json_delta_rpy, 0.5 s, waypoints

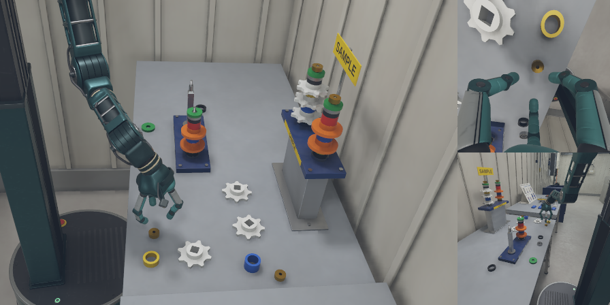R 258 -408 76, 0 1 -100, -91 42 1, 59, tips 0 -38 152, 33 19 152, -32 19 152. Base. Camera 158 -1297 995, 24 75 -62, 97 -24 9

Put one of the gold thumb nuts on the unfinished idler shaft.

{"arm": {"position": {"x": -8.8, "y": -17.4, "z": -9.7}, "rotation": {"roll": -0.5, "pitch": 0.2, "yaw": -0.5}, "grip": 0.39, "thumb": {"thumb_x": 0.0, "thumb_y": 0.5, "thumb_z": -0.1}, "index": {"index_x": -0.5, "index_y": -0.2, "index_z": -0.1}, "middle": {"middle_x": -0.4, "middle_y": 0.1, "middle_z": -0.1}}}
